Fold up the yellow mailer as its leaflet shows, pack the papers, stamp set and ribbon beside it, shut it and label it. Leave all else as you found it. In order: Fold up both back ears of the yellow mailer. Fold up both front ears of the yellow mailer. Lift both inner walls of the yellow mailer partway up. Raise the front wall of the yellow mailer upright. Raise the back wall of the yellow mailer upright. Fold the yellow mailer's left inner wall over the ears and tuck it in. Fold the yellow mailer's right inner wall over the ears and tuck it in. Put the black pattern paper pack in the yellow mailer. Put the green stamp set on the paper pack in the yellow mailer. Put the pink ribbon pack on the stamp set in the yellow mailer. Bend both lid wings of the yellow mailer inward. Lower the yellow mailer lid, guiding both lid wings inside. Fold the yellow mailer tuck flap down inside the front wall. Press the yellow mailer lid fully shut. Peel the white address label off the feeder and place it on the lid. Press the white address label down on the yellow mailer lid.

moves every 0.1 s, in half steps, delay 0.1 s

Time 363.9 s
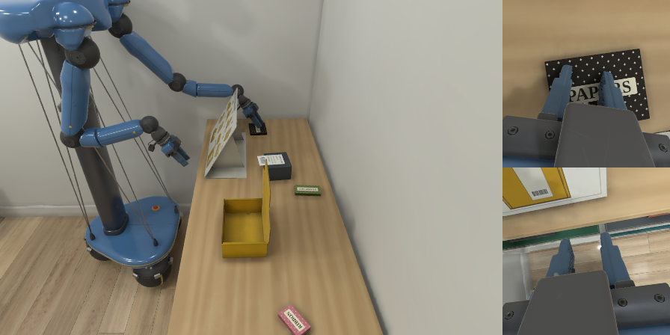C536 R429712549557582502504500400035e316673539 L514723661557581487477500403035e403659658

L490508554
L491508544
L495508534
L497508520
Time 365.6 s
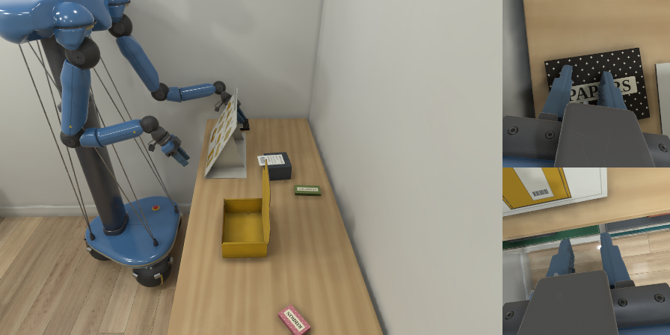C536 R429712550557582502504500400035e317673539 L487723672557581487478500403035e377674659

L422510496
L422510496
L422510496
L422510496
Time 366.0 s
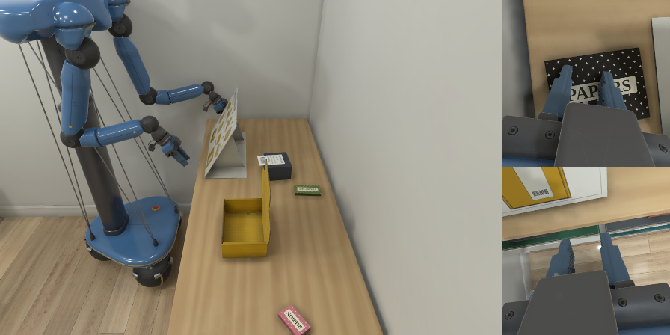C536 R429712550557582502504500400035e317673539 L471723672558581487478500403035e361678656

L422510496
L424510494
L428510496
L434510496500500504500
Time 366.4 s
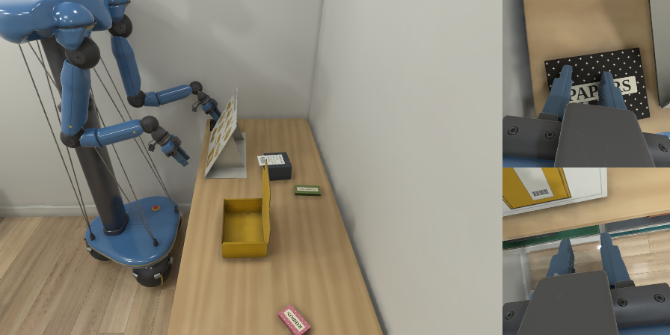C536 R429712550557582502504500400035e317673539 L455723671558581487478500403035e347680651

L446510495
L458508497
L474490499
L490472498504500502500
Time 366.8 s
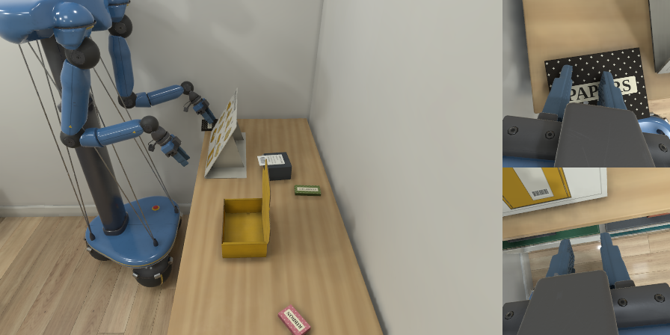C536 R429712550557582502504500400035e316673539 L444723670557581487478500402035e337679647

L506470494524502499500
L510482488544506499500
L498488482552506495500
L481488479552504489500
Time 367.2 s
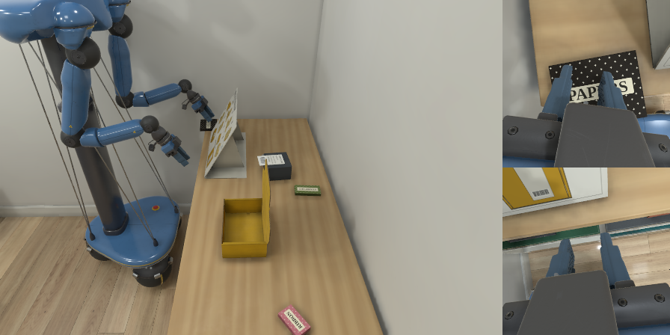C536 R429712550557582502504500400035e316673539 L444718669557582500476517404035e334679647

L463488479552504485500
L450488483552504483500
L442494490551508481500
L440500494551512481500
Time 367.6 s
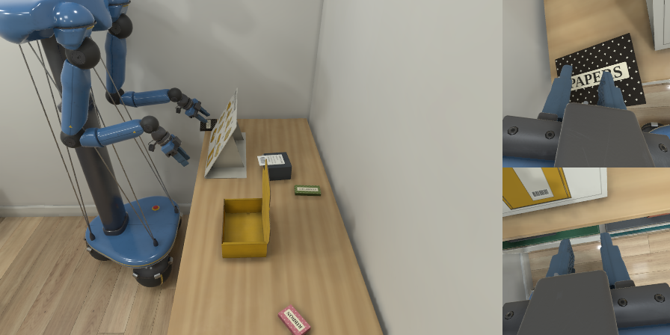C536 R429712550557582502504500400035e317673539 L436716665565570529477555420035e318675653

L446512499550514483500
L456522505550514483500
L468528509552514483500
L480532507552512483500
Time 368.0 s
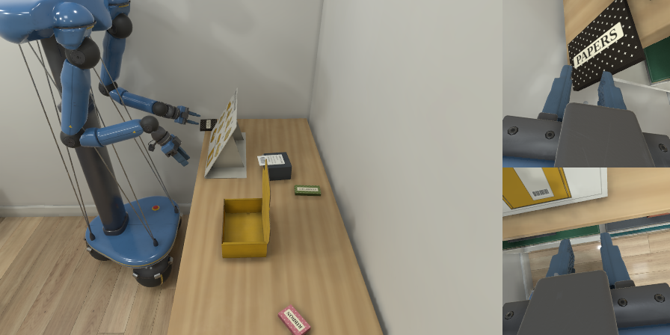C536 R429711550557582502504500400035e316673539 L424718664578545544480584449035e308669667

L492532500549512481500
L504526494545512477500
L512518486539510477500
L515510480531508481500
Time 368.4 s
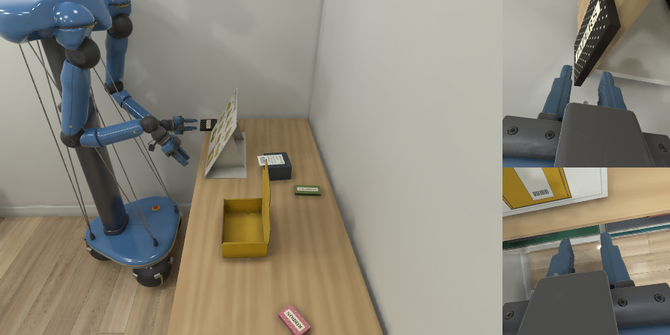C536 R429712550557582502504500400035e317673539 L422725664587515548491598485035e314672670

L510504486518504490500
hold
L500500500
L500500502500500500500
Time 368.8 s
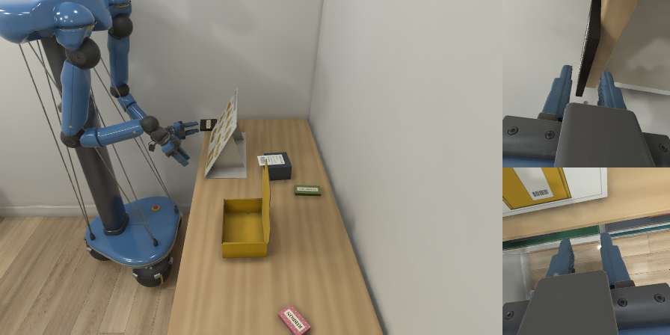C536 R429712550557582502504500400035e317673539 L424727661589500545500600500035e321674668

hold
L500500500
L502500500500500500493
L510498506
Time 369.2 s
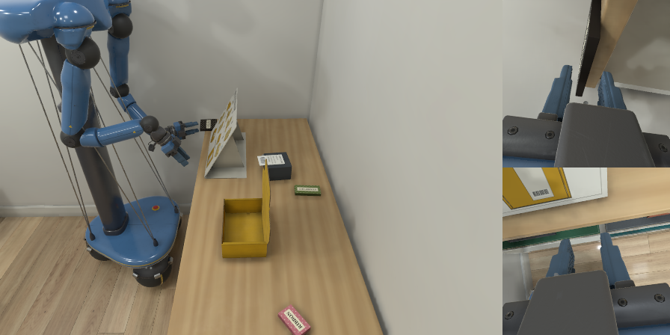C536 R429712550557582502504500400035e316673539 L424727661589500545500600500035e321674667

L520498511
L526498513
L526500513
L522500511500500502500
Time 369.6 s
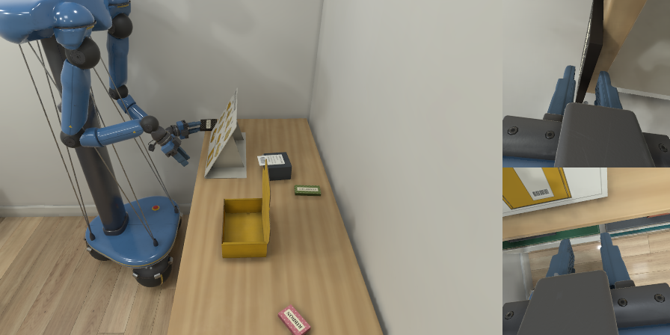C536 R429712550557582502504500400035e316673539 L429726664589499545501600500028e321675664

L516498508
L508498504
L502500502
hold
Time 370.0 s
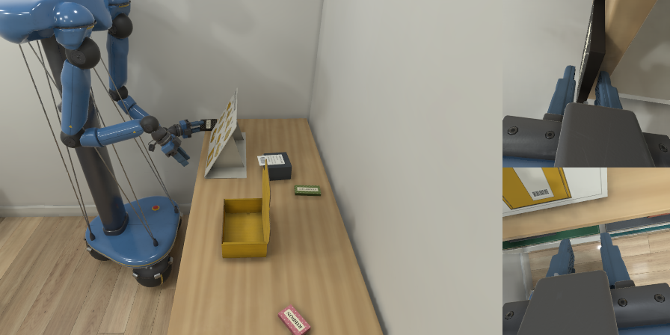C536 R429712550557582502504500400035e316673539 L432726665589500545500600500028e321676661

L500500500500500500481
hold
hold
hold
hold
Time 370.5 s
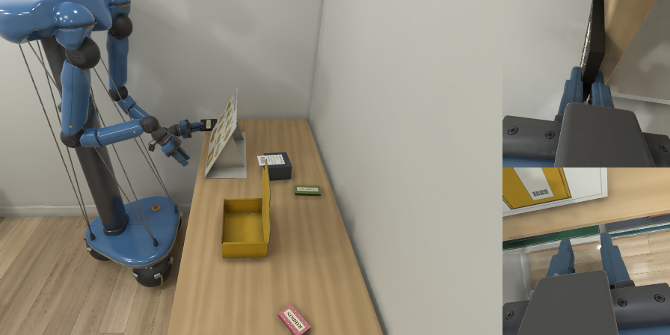C536 R429712550557582502504500400035e316673539 L432726665589500545500600500012e322676660

hold
L500500500500500500497
L500500500500500500497
L500500500500500500497
L500500500500500500497
L500500500500500500497
L500500500500500500505
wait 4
L502500498
hold
hold
hold
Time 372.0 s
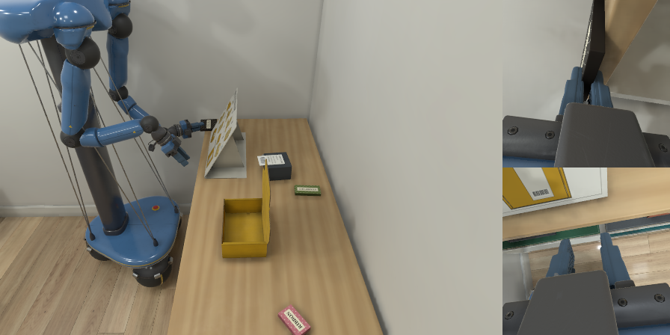C536 R429712550557582502504500400035e316673539 L432726665589500545500600500012e322676660

L496492498500500500504
L490482498
L478466499
L470450499500498500500
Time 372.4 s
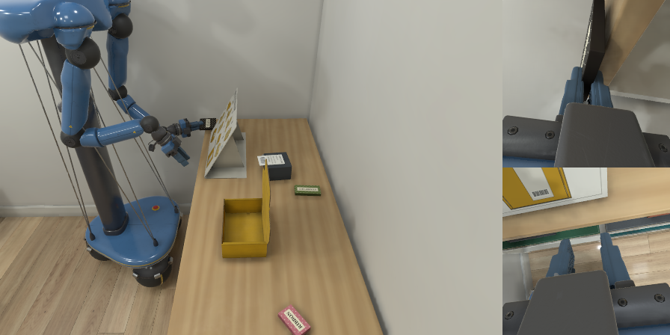C536 R429712550557582502504500400035e316673539 L431724665589500545500600500012e320675662

L490424506506490506500
L516398512510484514500
L528386505511486522500
L530386489509494528500
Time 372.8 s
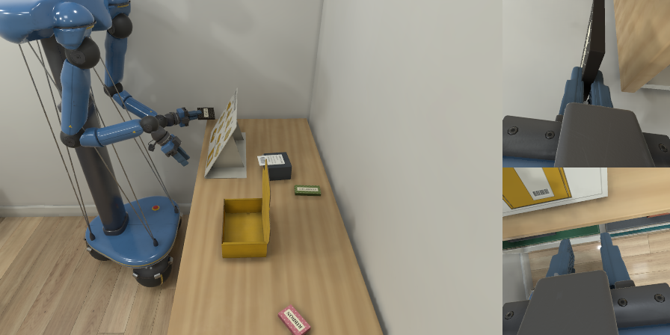C536 R429711550558582502504500400035e316673539 L430705666585505552491600504012e314672666

L527390465505508532500
L524402439503522536500
L520426417503536536500
L515448400503544534500
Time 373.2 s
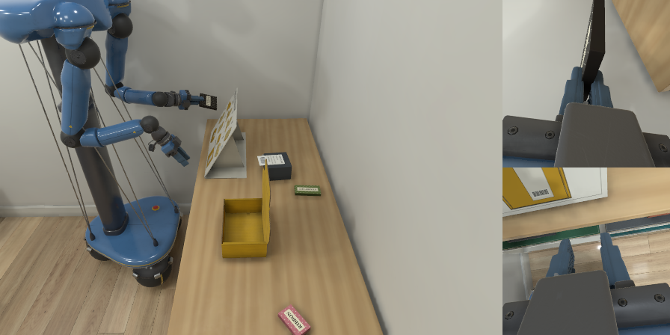C536 R429712550557582502504500400035e317673539 L436683656586526544467594510012e314672668

L509472392503550532500
L503490388505552530500
L495504388505554528500
L489514388505554526500
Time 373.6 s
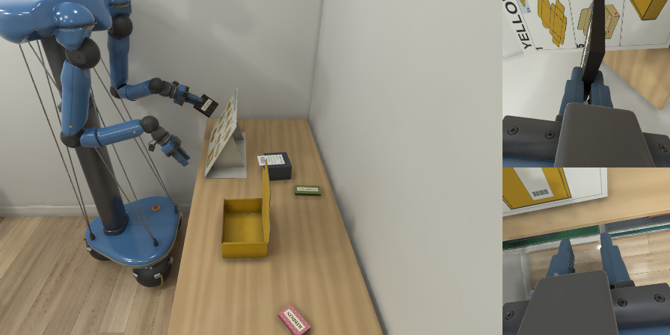C536 R429712550557582502504500400035e316673539 L437678632588546512452583528012e321674668

L485522392507554524500
L481530396507556522500
L477534403507556520500
L475536409504556518500
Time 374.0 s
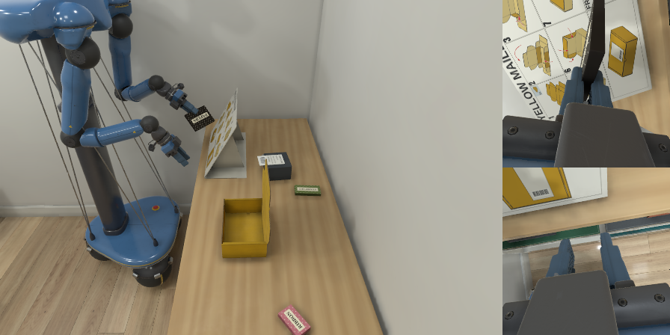C536 R429712550557582502504500400035e316673539 L433683609576561480455573552012e328677665

L476534417502558516500
L476534427502558512500
L480530441498556508500
L489524452494552502500
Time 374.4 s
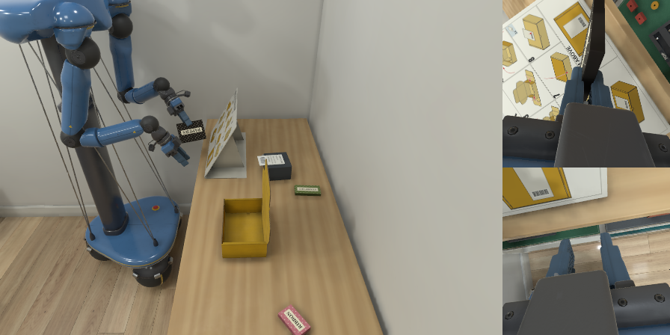C536 R429712550557582502504500400035e317673539 L427689591555569452475568569012e332678661

L497514470490544498500
L504506484490532494500
L504502494494518496500
hold
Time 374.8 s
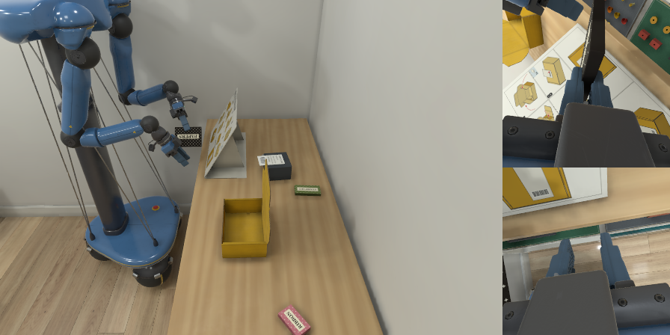C536 R429712550557582502504500400035e316673539 L427692585539564434497573569012e335679657

hold
hold
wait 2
B501496500
B502490500
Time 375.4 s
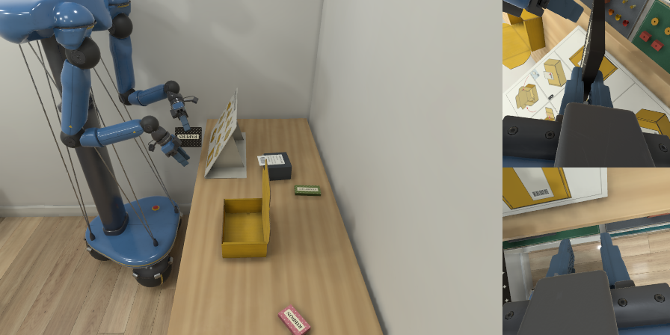C536 R429712550557582502504500400035e316673539 L427692585538564433498573569012e335679656

B504482500
B506475500
B507468500
B508462501
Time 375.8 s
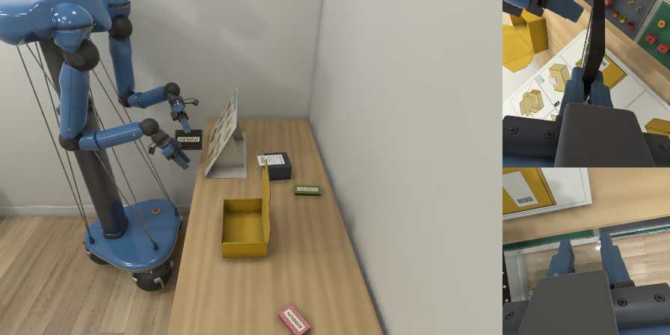C536 R431711541558582502504500400035e318673532 L429692577538564433498573568012e337679649

B509457501
B511452500
B512447500
L502500498 B513443501
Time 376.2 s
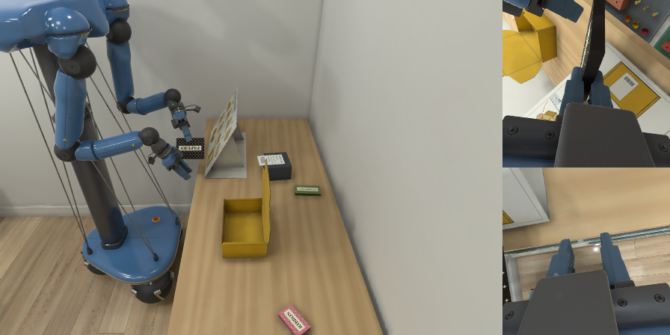C536 R436711521558582502504500400035e323673514 L434692557538564433498573568012e342679631

B513440501
R500500498 B514437500
B515434500
B515433501
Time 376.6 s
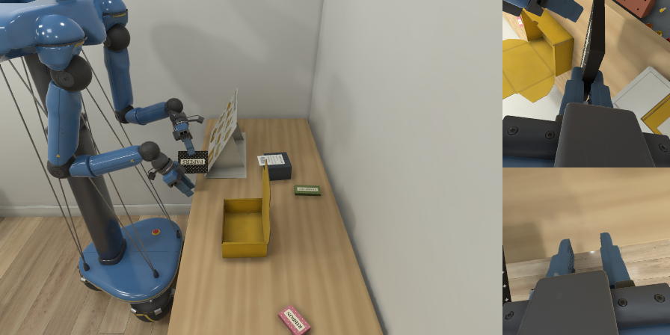C536 R443711494557582502504500400035e330673487 L441692529538564433498573569012e348679604

B515433501
B515434500
B514434500
B514436501
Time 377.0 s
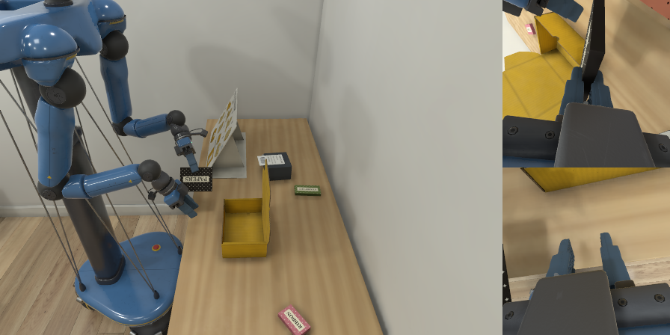C536 R451712465557582502504500400035e338673458 L449692500538564434498573569012e356679575

L498498500498500498500 B513439501
B513443500
B512447500
L500500504 B511451500
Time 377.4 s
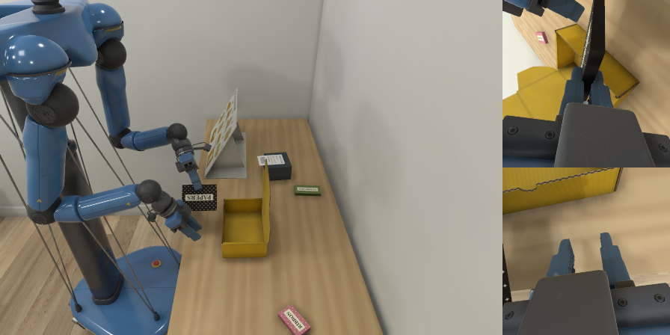C536 R458712438557582503504500400035e345673430 L455692473539563433498573568012e362679548

L500500504 B509456501
B508462501
B507468500
B506475500
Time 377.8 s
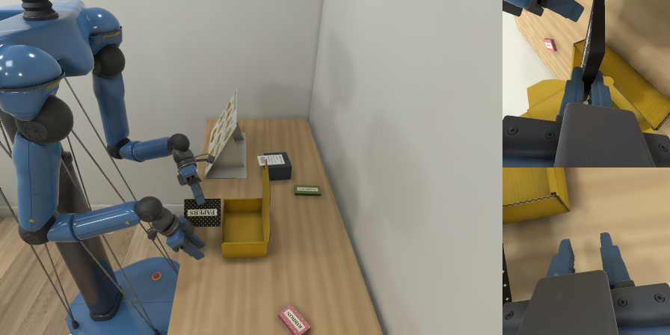C536 R463712420557582503504500400035e350673411 L460692455539563433498573568012e367679528

B504482500
B503489500
hold
hold
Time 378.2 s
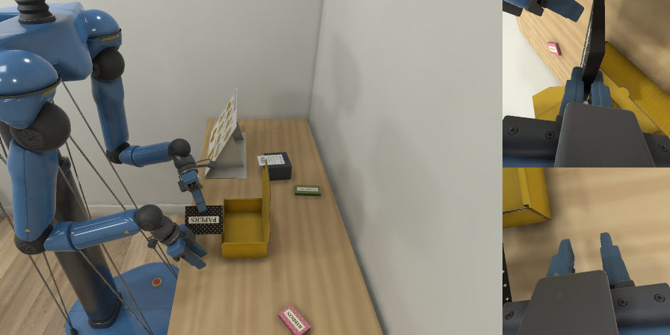C536 R465712413557582503504500400035e352673402 L462692448539563433498573568012e370679519

hold
hold
hold
hold
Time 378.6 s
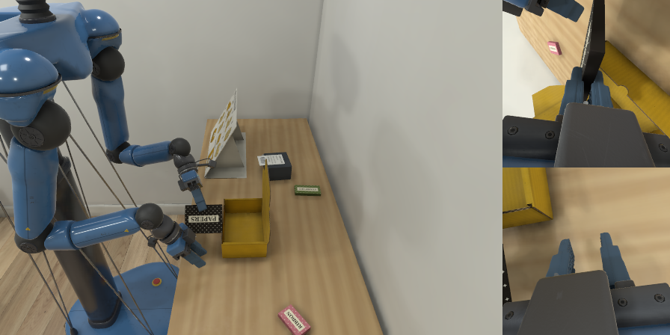C536 R465711414557582502504500400035e352673402 L462692449539563433498573568012e370679519

hold
hold
hold
L528500501
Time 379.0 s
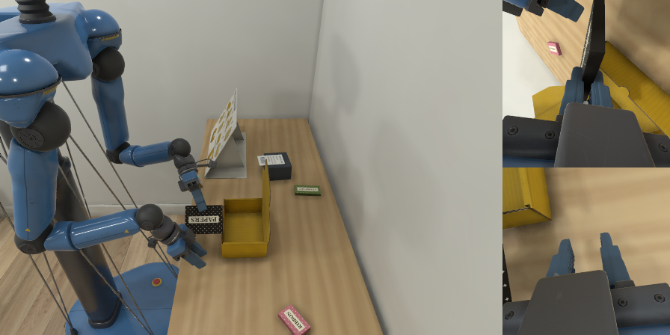C536 R465712413557582503504500400035e352673402 L462692448539563433498573568012e370679519

L562502503
L584504502
L594504504500498500500
L594504504
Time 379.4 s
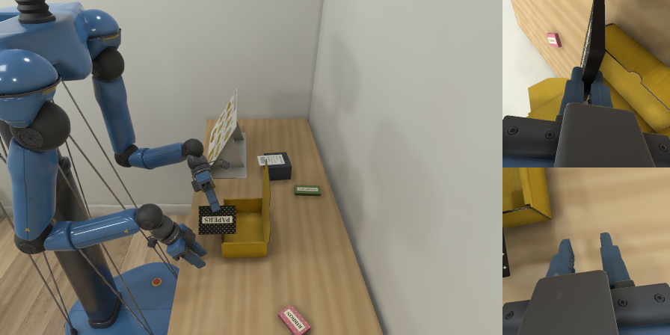C536 R465712413557582502504500400035e352673402 L476693449539563433498573568012e379680515

L588502506
L574502505500498500500
L556502503
L530500501
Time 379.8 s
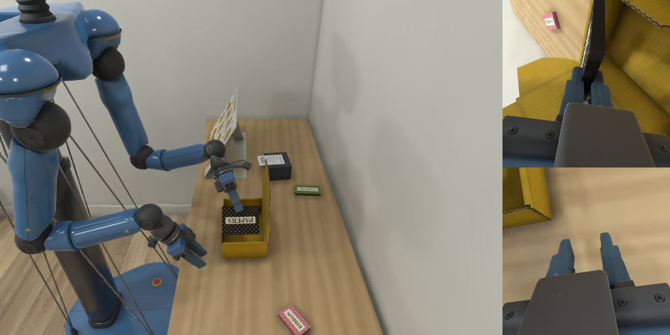C536 R465712413557582502504500400035e352673402 L495694449539563433497573568012e396678510

hold
L498498500
hold
hold
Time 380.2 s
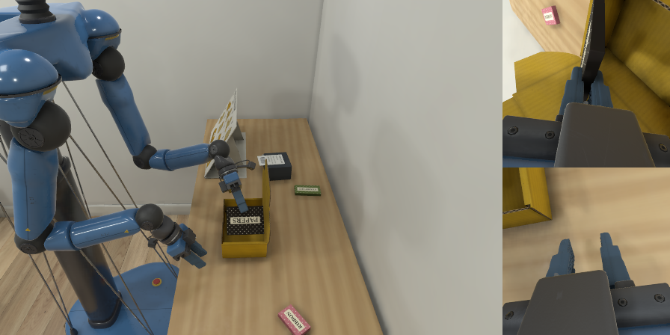C536 R465712413557582502504500400035e352673402 L497694450540563434497573568012e399678509

hold
L500520500
L500542500
L498554500
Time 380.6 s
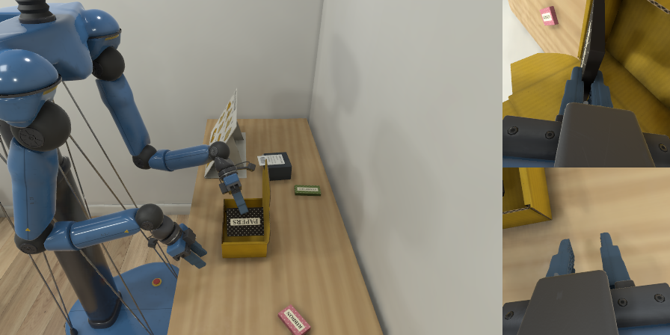C536 R465712413557582502504500400035e352673402 L497697450540563434497573568012e399678509

L498556500
L500552500
L500544500
L500534500
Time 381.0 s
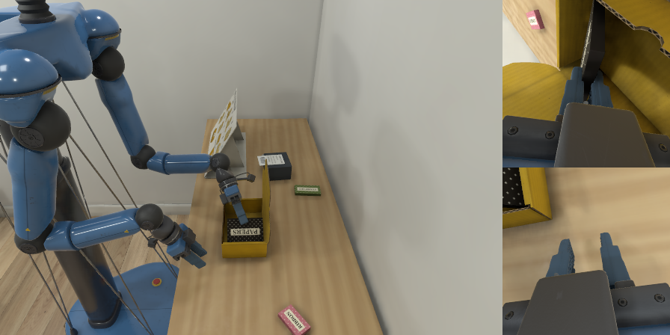C536 R465712413557582502504500400035e352673402 L497709449540563433497573568012e397678510

L500524500502500500538
L498512502
hold
hold
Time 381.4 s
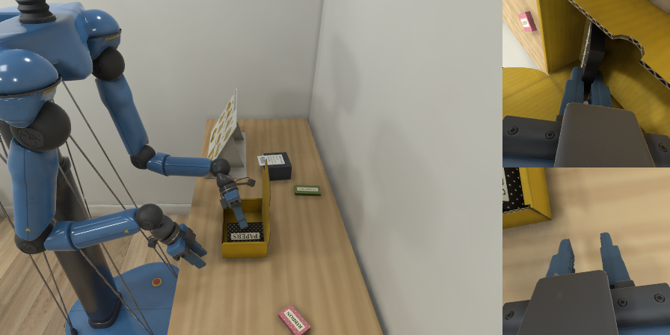C536 R465712413557582502504500400035e352673402 L497713450540564434497573568013e397678510

L500500500
hold
hold
hold
L500500500502500500500
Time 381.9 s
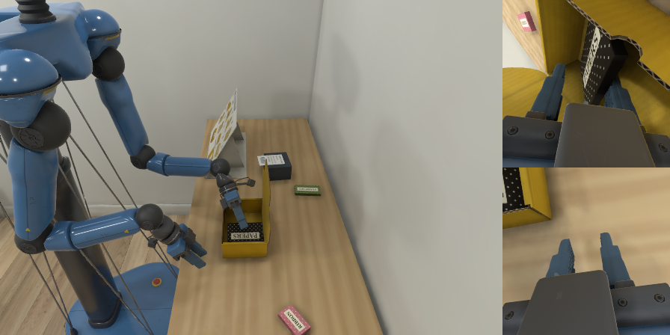C536 R465712413557582502504500400035e352673402 L497713450540564434497573569050e396678510

L500508504510502502500
L500516508520502504500
L500520512526502505500
L500522516528502505500
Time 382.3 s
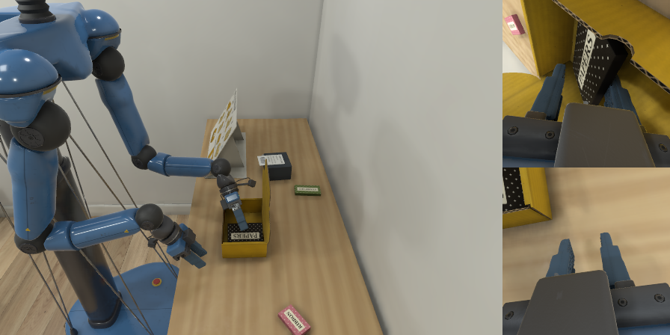C536 R465712413557582502504500400035e352673402 L497716451538571441497565576050e398678509

L498522518528502505500
L498520518526502503500
L498512524518502504500
L497504528508502502500
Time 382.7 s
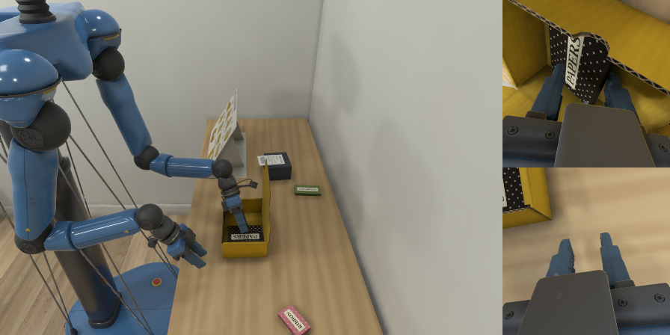C536 R465712413557582502504500400035e352673402 L497720455534583455496549587050e401677507

L498500520
hold
hold
hold
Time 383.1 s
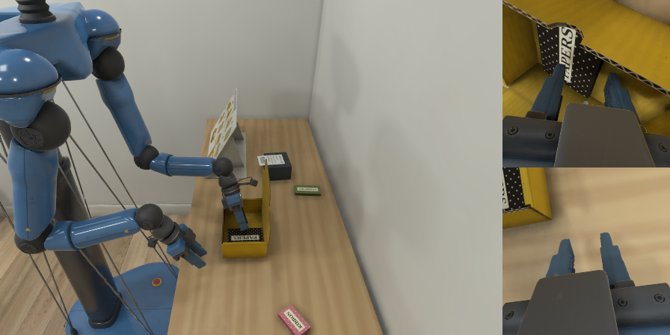C536 R465711413557582502504500400035e352673402 L496721458534584457496547588050e401678508

L502460498
L502426500500496502500
L500434512492480510500
L498458524482464520500
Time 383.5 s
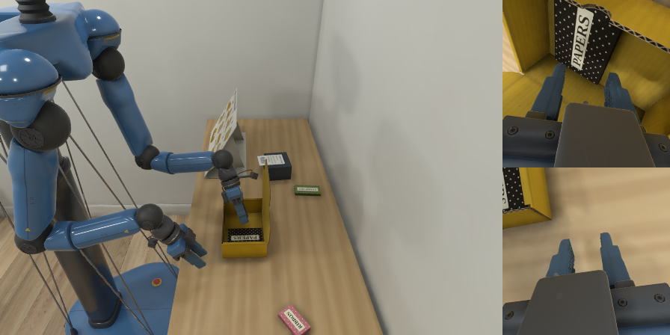C536 R465712413557582502504500400035e352673402 L497711458534584457493548588050e402677507

L499468530478454524500
L499470530478452524500
L495472530478452524500
L495472530478452524500
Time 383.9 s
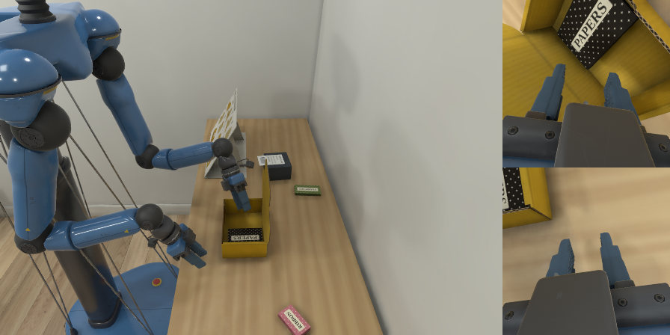C536 R465712413557582502504500400035e352673402 L496703465534583456455556570050e402677509

L495474530478452524500
L495476532478452524532
L497480534480452524500
L501486536480452524500
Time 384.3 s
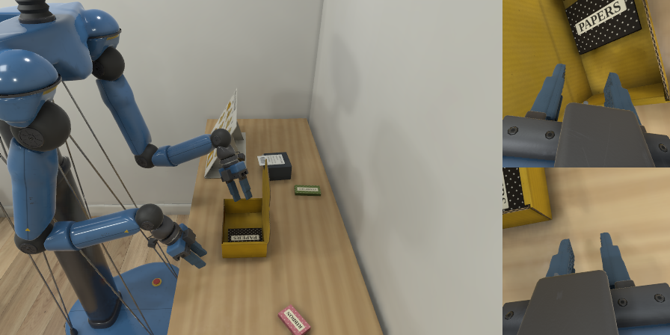C536 R465712413557582503504500400035e352673402 L495698472535582455424553538050e401678511

L503488536480450522500
L501488536480450522500
L501486536480450522500
L499488536480452522500
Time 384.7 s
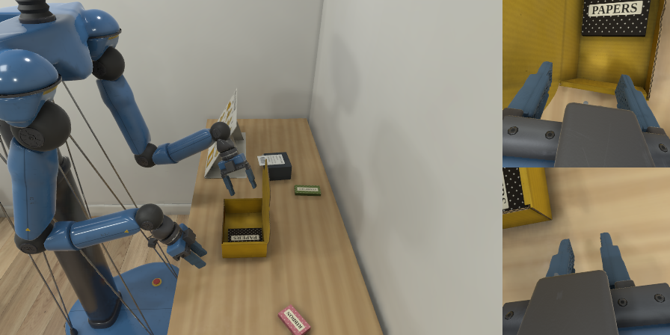C536 R465712413557582503504500400035e352673402 L495695480538582456409541498082e400678512

L499488536480452520500
L499488536480450520500
L501490536480450520500
L505492540480448520500
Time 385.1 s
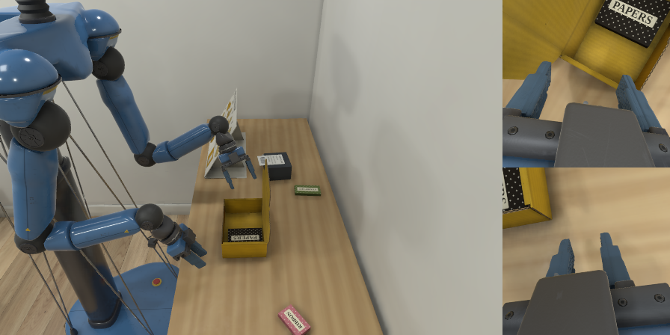C536 R465712413557582502504500400035e352673402 L495692488540582459412523459082e399678513

L519502550484446516500
L537510561490446510500
L547516569494444508500
L551518575496442506500
